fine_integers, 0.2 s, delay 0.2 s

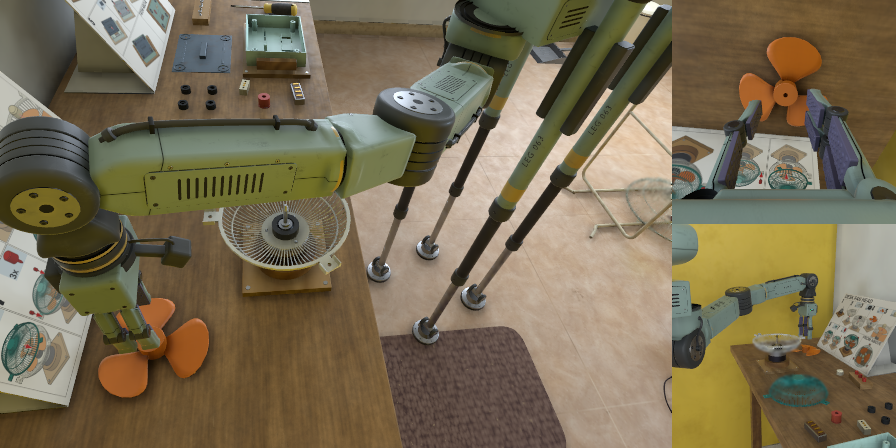R 891 138 89, -1 0 -100, 32 95 0, 50. Base. Camera 844 437 575, -40 -50 -77, -84 53 10
89120,13807,8891,-5103,-30912,35,5007,0,0,0

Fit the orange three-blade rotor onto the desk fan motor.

89208,13911,6730,-5129,-30940,5,5008,-12,-2,-1
